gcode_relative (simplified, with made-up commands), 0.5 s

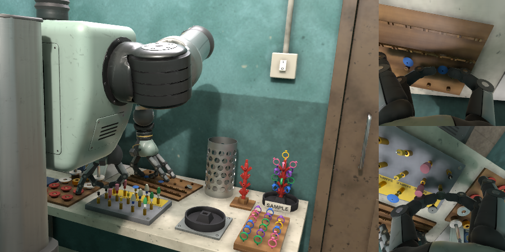R 353 86 51, -2 4 -100, -50 86 5, 14, tips 0 -18 129, 23 78 145, 0 13 130, -23 77 145. L 589 70 10, -1 -9 -100, 9 99 -9, 21, tips 0 20 129, 23 -103 129, 0 -18 130, -23 -102 129. Base. Camera -531 -540 500, 91 36 -22, 38 -92 5

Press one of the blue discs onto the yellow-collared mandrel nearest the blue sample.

T1 G91 G1 X0.0 Y0.0 Z0.0 A0.0 B0.0 C0.0 S12.6
T1 M100 (thumb) 0.0 -9.0 2.8
T1 M100 (middle) 0.0 12.1 5.8
T2 G91 G1 X-0.4 Y0.5 Z-2.2 A0.0 B0.0 C0.0 S11.7
T2 M100 (thumb) 0.0 -4.2 0.4
T2 M100 (middle) 0.0 4.9 -0.1
